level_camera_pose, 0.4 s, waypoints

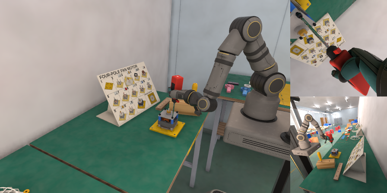R 145 344 889, -2 -2 100, -100 -2 -2, 8, tips 11 21 101, 16 46 101, 4 37 102. Base. Camera 577, 0 40 92, 100 -1 0
R536586472498498600400498498008t500500500i500500500m500500500 B500500500

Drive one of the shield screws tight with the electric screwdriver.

R536587472498498600400498498000t501521496i501486494m501488493
